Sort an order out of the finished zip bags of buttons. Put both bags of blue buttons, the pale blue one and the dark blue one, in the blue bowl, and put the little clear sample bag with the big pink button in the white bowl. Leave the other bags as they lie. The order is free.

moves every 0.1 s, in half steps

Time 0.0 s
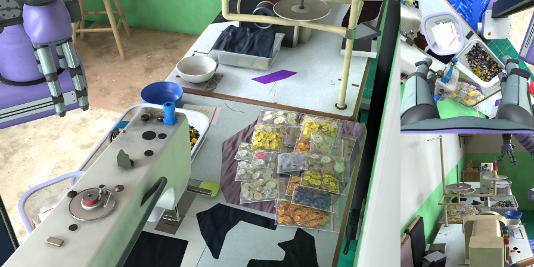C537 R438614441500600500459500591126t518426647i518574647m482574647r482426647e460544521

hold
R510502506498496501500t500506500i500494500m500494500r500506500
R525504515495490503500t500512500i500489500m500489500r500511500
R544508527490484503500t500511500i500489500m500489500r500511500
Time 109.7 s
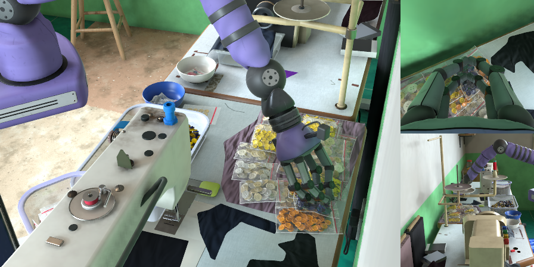C537 R551682440540579453429494430000t518497648i518508648m482505647r482494647e479575507

R499500503
R500500504
R502496503
R501494502
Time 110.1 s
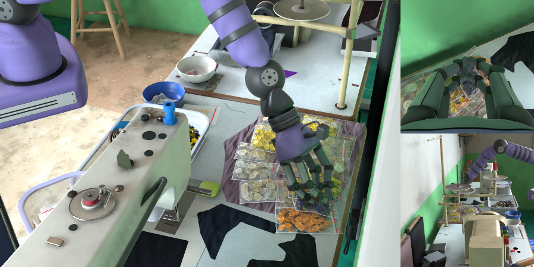C537 R551682440540579453430494429000t518497648i518508648m482505647r482494647e479575507

R501492502
R500486500
R499476498
R497462499
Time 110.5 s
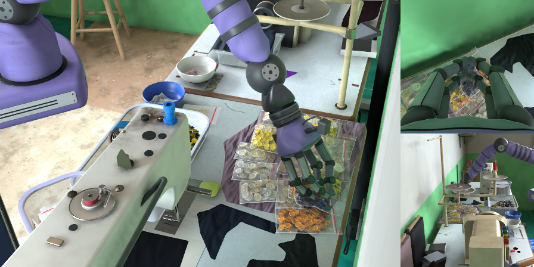C537 R551679441540579453430494429000t518497648i518508648m482505647r482494647e478572507

R499458498
R499474498
hold
hold
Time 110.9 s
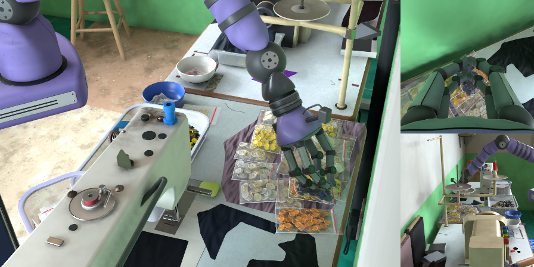C537 R551673441540579453430494429000t518497648i518508648m482505647r482494647e476568506

hold
hold
R499500498
R497498495
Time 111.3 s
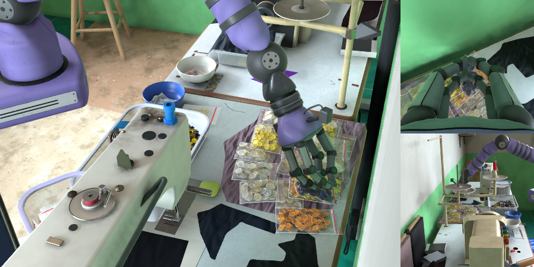C537 R551673441540579453430494429000t518497648i518508648m482505647r482494647e476568506

R495496491
R497500495
R500500496
hold
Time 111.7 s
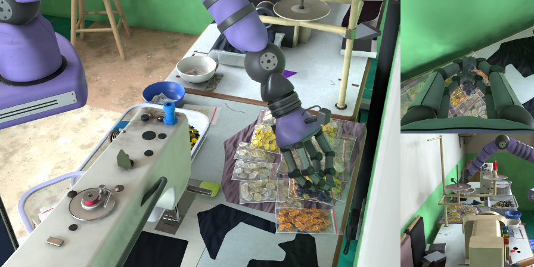C537 R551673440540579453430494429000t518497648i518508648m482505647r482494647e475568505

hold
hold
hold
hold
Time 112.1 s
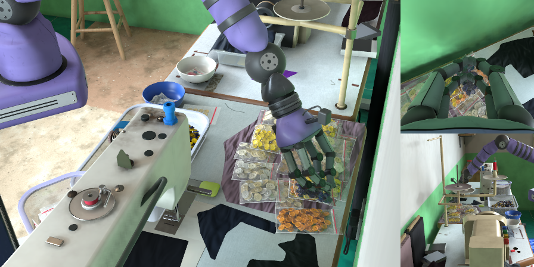C537 R551673439540579453429494429000t518497648i518508648m482505647r482494647e475568505

hold
hold
hold
hold
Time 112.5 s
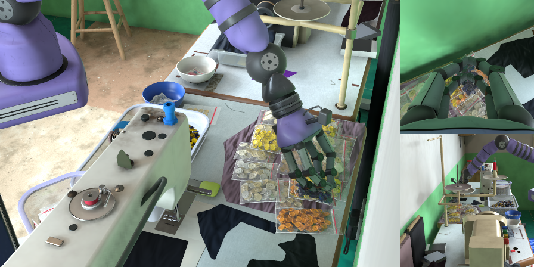C537 R551673439540579453429494430000t518497648i518508648m482505647r482494647e475568505

R498498501
hold
R500500504
hold
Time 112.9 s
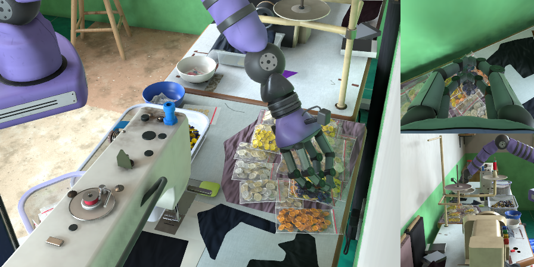C537 R550673439540579453430494429000t518497648i518508648m482505647r482494647e475568505

hold
hold
hold
hold
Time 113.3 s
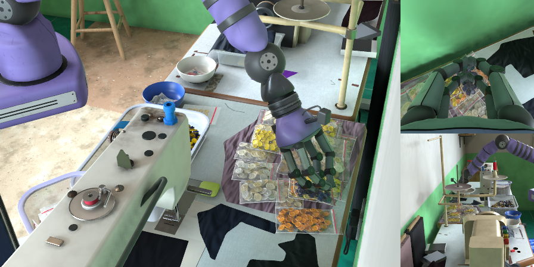C537 R551673440540579453430494429000t518497648i518508648m482505647r482494647e476568505

hold
R499498498
hold
hold
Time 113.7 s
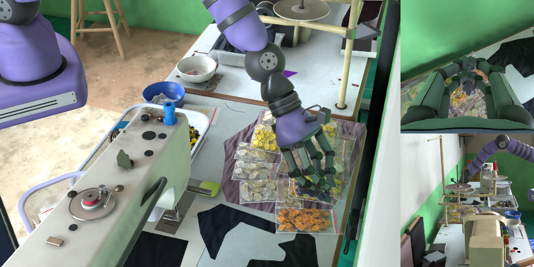C537 R551673440540579453430494429000t518497648i518508648m482505647r482494647e475568505

R495480503
R486460511
R468456536
R450466560500498500500
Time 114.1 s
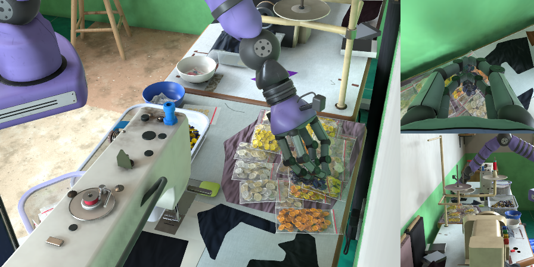C537 R547667444540579453430494429000t518497648i518508648m482505647r482494647e472561510

R441478573
R436490576503498501500
R436498576
R435498574
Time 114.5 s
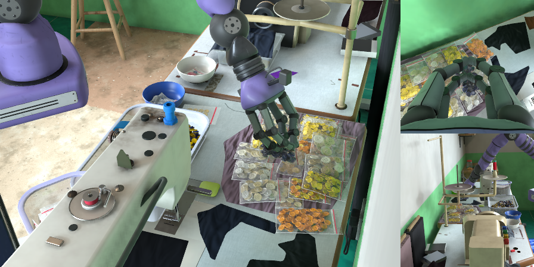C537 R534664460541579455431495428000t518497648i518508648m482505647r482494647e467552527

R434496577500498500500
R438498579501498502500
R439500581502498503500
R438500579503498505500
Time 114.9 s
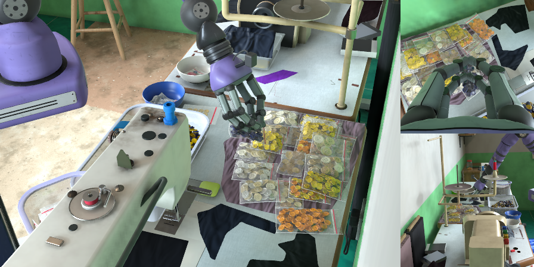C537 R519663478541580456432495427000t518497648i518508648m482505647r482494647e460548545

R437500577504498507500
R438500576504500507500
R437500575505500509500
R437500575507500512500
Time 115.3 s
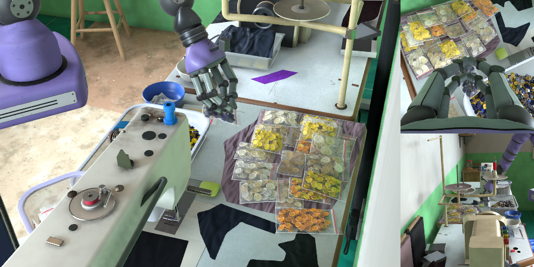C537 R505663496538583459433494426000t518497648i518508648m482505647r482494647e450543557

R436502573508500514500
R437502575509502515500
R438502576510502517500
R439504574511502519500
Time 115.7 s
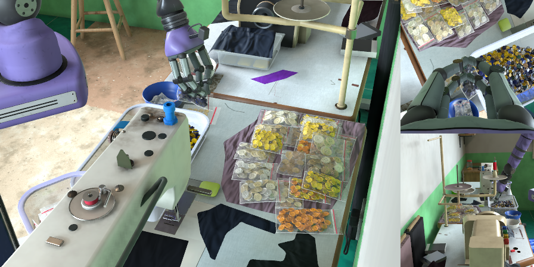C537 R491664513528589465433492426000t518497648i518508648m482505647r482494647e439537561

R439504574511502519500
R439506574511502519500
R436514573512500521500
R444524566511500519500
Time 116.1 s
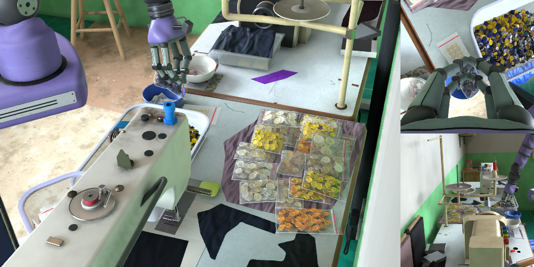C537 R477666530514595473434488426000t518497648i518508648m482505647r482494647e431533560

R467540543507502512500
R488550519503502505500
R498544504
R500532500
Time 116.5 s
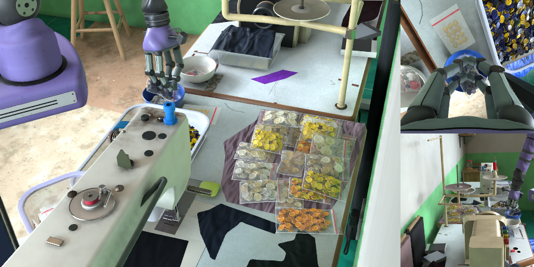C537 R472676536509596475434487426000t518497648i518508648m482505647r482494647e438538563

R500522500
R499514498t500508496
R500506500t500501498i500495497m500497498r500502498
Rt500489499i500507498m500509499r500491499
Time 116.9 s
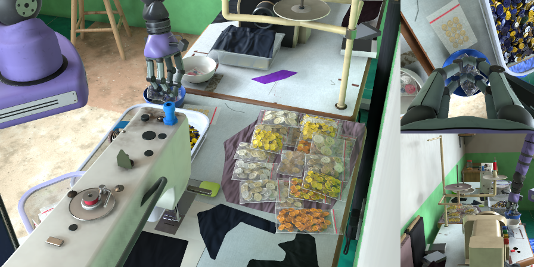C537 R472679536509597475434487426000t518496648i518508648m482505647r482494647e441541564

Rt500485499i500515499m500517500r500483500
R500500500t500483499i500515499m500518500r500483500
R498500501i500510500m500511500r500489500
Rt500495500r500496500
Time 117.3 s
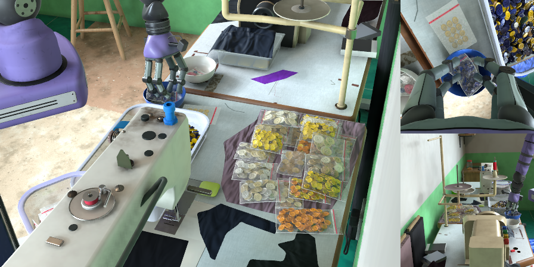C537 R472679536509597476434487426028t518478646i518522646m482522647r482478646e441541564

Ri500502500
hold
hold
hold
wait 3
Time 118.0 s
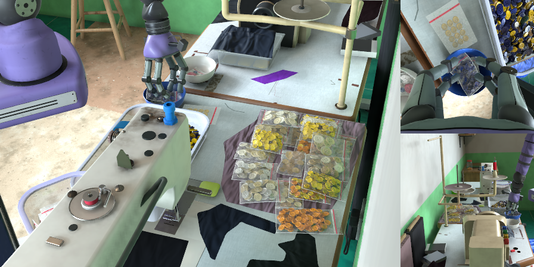C537 R472679536509597476434487426031t518477647i518523646m482523647r482477647e441541564

hold
hold
hold
hold
hold
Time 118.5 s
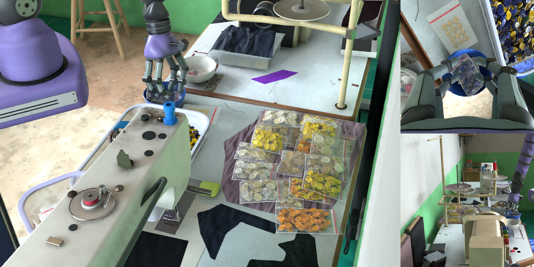C537 R472680536509597476434487426031t518477647i518523646m482523647r482477647e442541564

hold
R496498498
R502500499
hold
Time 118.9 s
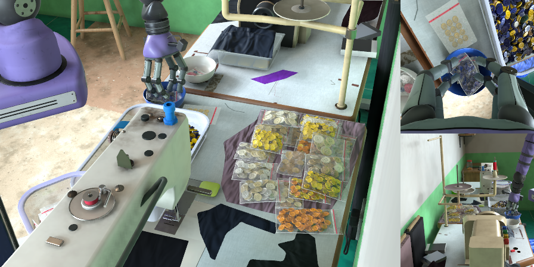C537 R472679536509597476434487426031t518477647i518523646m482523647r482477647e441541564

hold
hold
hold
R499482498
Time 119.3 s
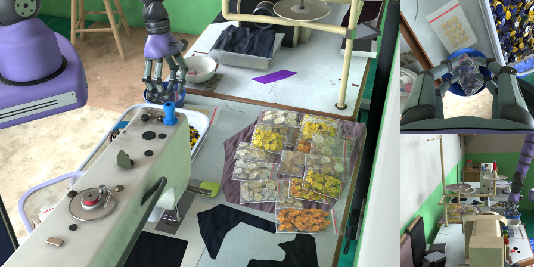C537 R472679536509597475434487426031t518477647i518523646m482523647r482477647e441541564

R499462498
R500436500
R499414503
R498404504
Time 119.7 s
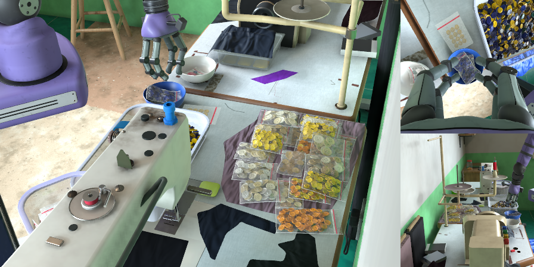C537 R472663536509597476434488426031t518477647i518523646m482523647r482477647e429531560

R496406505
R498424504
R499448503
R501474502
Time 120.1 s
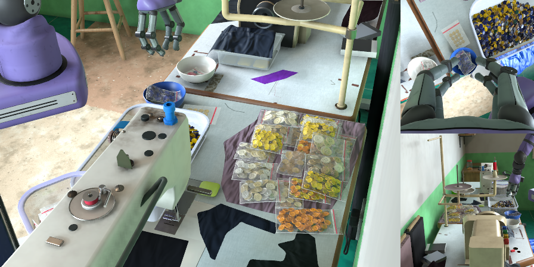C537 R472649537509597476434488426031t518477647i518523646m482523647r482477647e415523550

R499492503
hold
hold
hold
